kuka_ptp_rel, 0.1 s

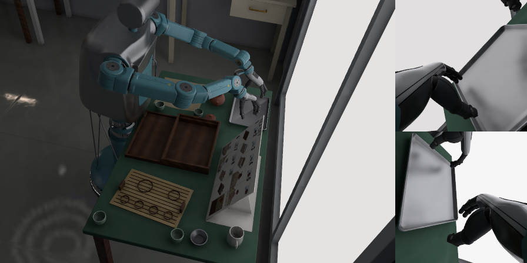R joints 87 -5 -90 49 47 -53 17, 668 45 100, 24 -30 -92, 74 68 -3, 60, tips 16 10 125, 21 85 125, 4 84 125. L joints 65 35 -56 66 46 -55 22, 673 286 50, 0 2 -100, -100 9 0, 80, tips 15 1 124, 21 -95 126, 4 -94 125. Torso joints 253. Base. Camera 613 -1318 1280, -10 70 -71, 97 22 8

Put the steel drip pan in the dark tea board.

R: PTP_REL {A1 -0.33, A2 0.93, A3 -0.92, A4 1.23, A5 0.57, A6 1.74, A7 -5.80}
R: GRIP(60.3)
L: PTP_REL {A1 -0.05, A2 0.13, A3 0.04, A4 0.05, A5 0.09, A6 0.03, A7 -0.10}
L: GRIP(80.4)
